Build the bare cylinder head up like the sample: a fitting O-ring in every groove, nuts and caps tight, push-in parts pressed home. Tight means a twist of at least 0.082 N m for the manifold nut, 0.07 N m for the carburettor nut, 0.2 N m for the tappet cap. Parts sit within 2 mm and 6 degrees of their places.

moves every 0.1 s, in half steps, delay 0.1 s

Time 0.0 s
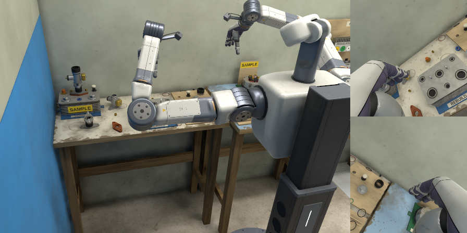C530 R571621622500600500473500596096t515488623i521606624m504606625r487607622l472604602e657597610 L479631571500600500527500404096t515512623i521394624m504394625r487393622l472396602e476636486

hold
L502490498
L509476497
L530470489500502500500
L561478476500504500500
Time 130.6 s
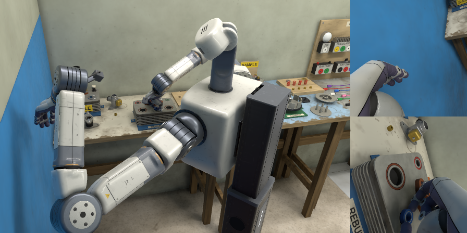C530 R483696601531592522429507570009t518530607i518563607m507544565r490542557l478541552e549621621 L420631454500600500580500440096t515512623i521394624m504394625r487393622l472396602e449640382

R500502498
R502504498
R500506500
R500506500
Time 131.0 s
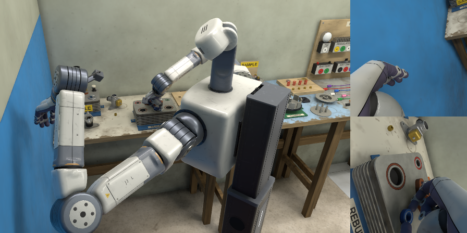C530 R483695600531592522429507570009t518530607i518563607m507544565r490542557l478541552e548621621 L420630455500600500580500440096t515512623i521394624m504394625r487393622l472396602e449640382

R502506498
R500506500
R498504500
R496504499
R498502502
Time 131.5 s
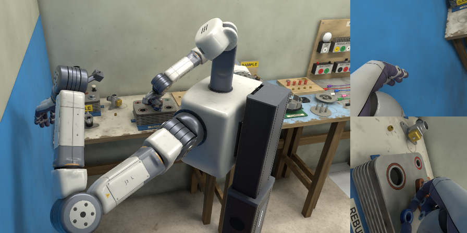C530 R483696600531592522429507570009t518530607i518563607m507544565r490542557l478541552e548621621 L420630454500600500580500440096t515512623i521394624m504394625r487393622l472396602e449640382

R497500504
R497502504
R499500506
R503500505
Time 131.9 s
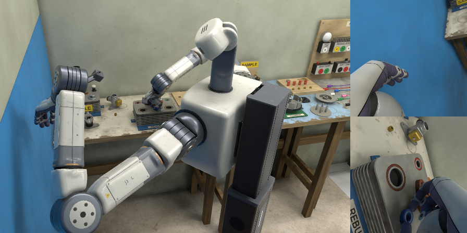C530 R483695601531592522429507570009t518530607i518563607m507544565r490542557l478541552e548621621 L420631454500600500580500440096t515512623i521394624m504394625r487393622l472396602e449640382

hold
R502504500
R500506500
R500508500
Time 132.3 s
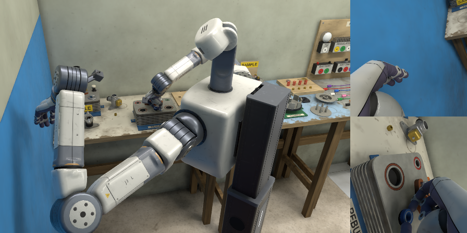C530 R483695601531592522429507570009t518530606i518563607m507544565r490542557l478541552e549621621 L420630455500600500580500440096t515512623i521394624m504394625r487393622l472396602e449640382

R500508498
hold
R502504498
R504504499
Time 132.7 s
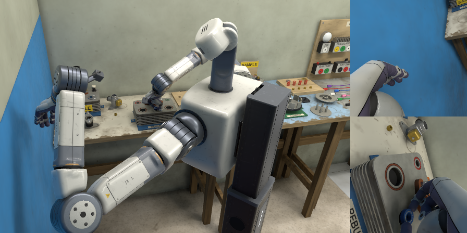C530 R483696601531592523429506570009t518530606i518563607m507544565r490542557l478541552e549621621 L420630454500600500580500440096t515512623i521394624m504394625r487393622l472396602e449640382

R505504497
R505502495
hold
R502502498
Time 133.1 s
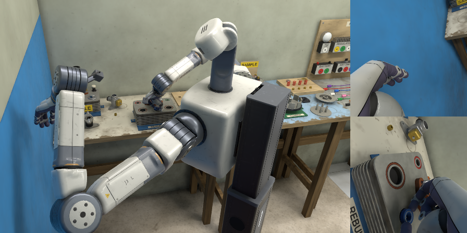C530 R484695600531592522429507570009t518530606i518563607m507544565r490542557l478541552e549621621 L420631454500600500580500440096t515512623i521394624m504394625r487393622l472396602e449640382

R500500498
hold
R498504498
hold
R500506500
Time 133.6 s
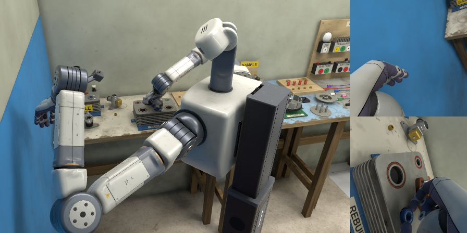C530 R484695600531592522429507570009t518530606i518563607m507544565r490542557l478541552e549621621 L420630454500600500580500440096t515512623i521394624m504394625r487393622l472396602e449640382

R498508500
hold
R498506500
R496502499
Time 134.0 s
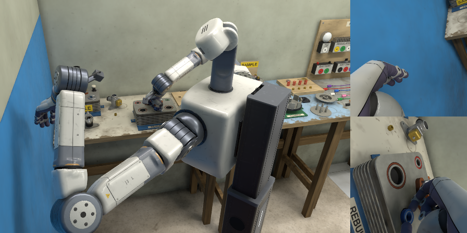C530 R484696600531592523429506570009t517530606i518563607m507544565r490542557l478541552e549621621 L420630454500600500580500440096t515512623i521394624m504394625r487393622l472396602e449640382

hold
R496502499
R496500499
R496502499
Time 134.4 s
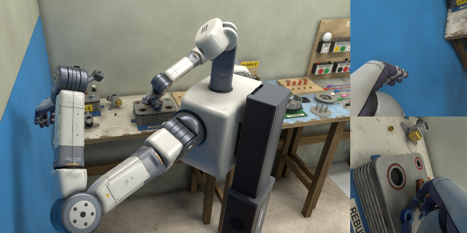C530 R483695600531592522429507570009t517530606i518563608m507544565r490542557l478541552e548621621 L420631454500600500580500440096t515512623i521394624m504394625r487393622l472396602e449640382

R498504500
R500506500
R502506500
hold
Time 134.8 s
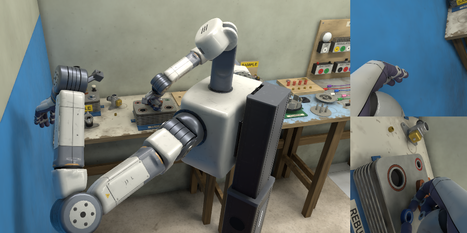C530 R483695600531592523429507570009t517530606i518563607m507544565r490542557l478541552e548621621 L420630454500600500580500440096t515512623i521394624m504394625r487393622l472396602e449640382

hold
R502504502
R501504504
R499502504
R499500504
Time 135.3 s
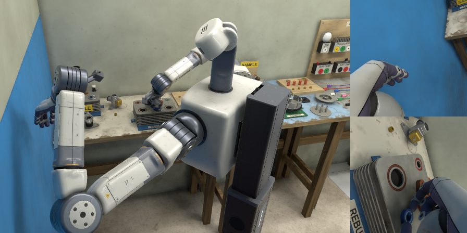C530 R483695600531592522429507570009t518530606i518563607m507544565r490542557l478541552e548621621 L420631454500600500580500440096t515512623i521394624m504394625r487393622l472396602e449640382

R501502506
R499504504
R500506502
hold
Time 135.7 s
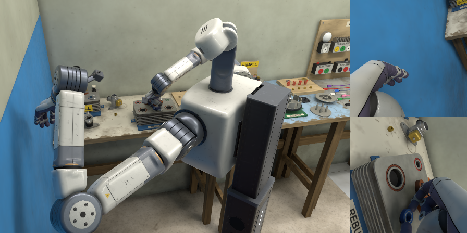C530 R483695601531592522429507570009t518530606i518563607m507544565r490542557l478541552e548621621 L420630454500600500580500440096t515512623i521394624m504394625r487393622l472396602e449640382

R500506500
hold
R500504502
hold
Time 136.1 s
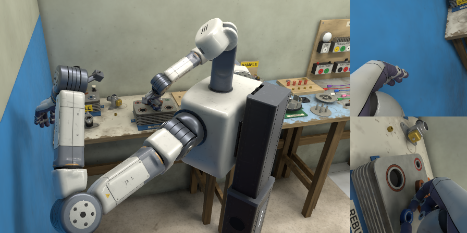C530 R483696601531592522429507570009t518530606i518563607m507544565r490542557l478541552e548621621 L420630454500600500580500440096t515512623i521394624m504394625r487393622l472396602e449640382

R501502504
R503500505
R503502505
R502504502
R500506502
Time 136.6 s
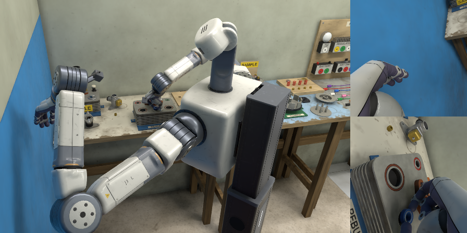C530 R483695601531592522429507570009t518530606i518563607m507544565r490542557l478541552e549621621 L420631454500600500580500440096t515512623i521394624m504394625r487393622l472396602e449640382

R500506500
R502508500
R502506500
R502504500
R504504503
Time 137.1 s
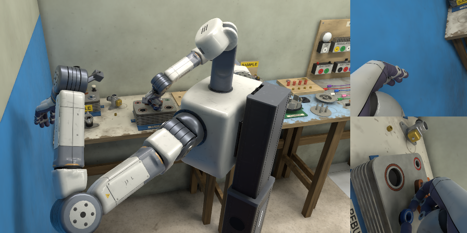C530 R483696601531592523429507570009t518530606i518563607m507544565r490542557l478541552e549622621 L420630454500600500580500440096t515512623i521394624m504394625r487393622l472396602e449640382

R506504501
R506500499
R506502499
R504502501
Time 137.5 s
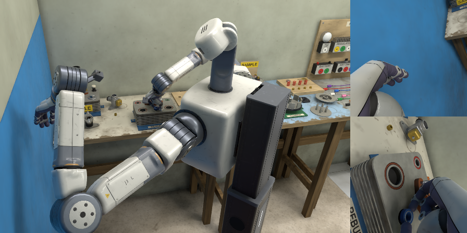C530 R484695601531592522429507570009t518530606i518563608m507544565r490542557l478541552e550622621 L420631455500600500580500440096t515512623i521394624m504394625r487393622l472396602e449640382

R504500499
R502502498
R500504500
R498506500
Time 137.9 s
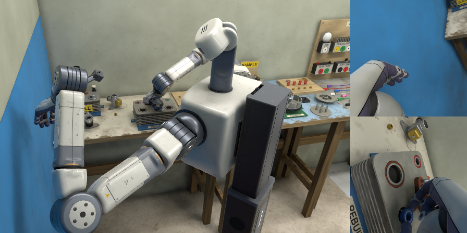C530 R484695601531592522429507570009t518530606i518563608m507544565r490542557l478541552e550622621 L420630454500600500580500440096t515512623i521394624m504394625r487393622l472396602e449640382

R498506500
hold
R496506501
R498502498
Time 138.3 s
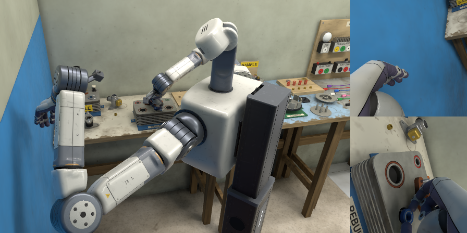C530 R484696601531592522429507570009t518530606i518563607m507544565r490542557l478541552e550622621 L420630454500600500580500440096t515512623i521394624m504394625r487393622l472396602e449640382

hold
R499502496
R499500496
R501502496
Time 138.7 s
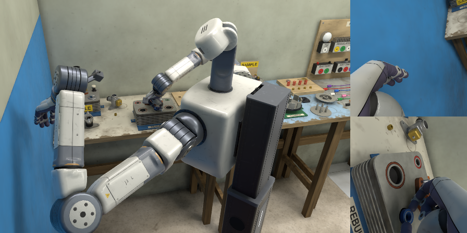C530 R484695601531592522429507570009t518530606i518563608m507544565r490542557l478541552e549622621 L420631455500600500580500440096t515512623i521394624m504394625r487393622l472396602e449640382

R501504496
R500506498
hold
R502506498
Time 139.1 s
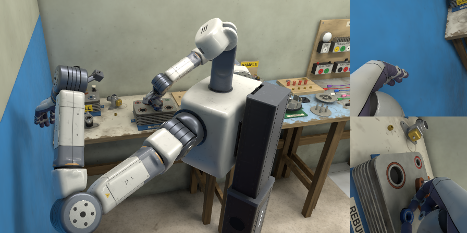C530 R484695600531592522429507570009t517530606i518564608m507544565r490542557l478541552e549622621 L420630454500600500580500440096t515512623i521394624m504394625r487393622l472396602e449640382

R503504496
R501502496
hold
R499502496
R499500496
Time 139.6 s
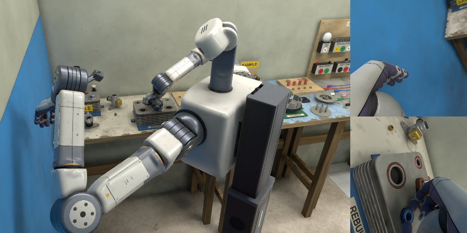C530 R484695600531592522429507570009t517530606i518564608m507544565r490542557l478541552e549622621 L420631455500600500580500440096t515512623i521394624m504394625r487393622l472396602e449640382

R499502496
R498504498
R498506498
hold
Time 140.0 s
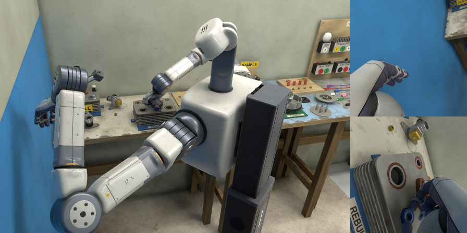C530 R483695600531592522429507570009t517530606i518564608m507544565r490542557l478541552e548622621 L420630455500600500580500440096t515512623i521394624m504394625r487393622l472396602e449640382

hold
R496504497
R494502497
R496502499
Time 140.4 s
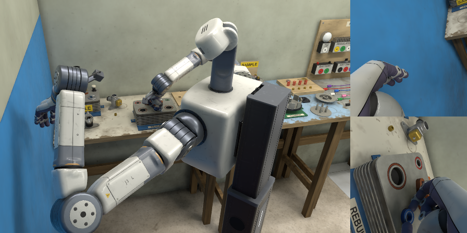C530 R483695600531592522429507570009t517530606i518564608m507544565r490542557l478541552e548622621 L420630455500600500580500440096t515512623i521394624m504394625r487393622l472396602e449640382

R494500499
R496500499
R498502500
R500504500
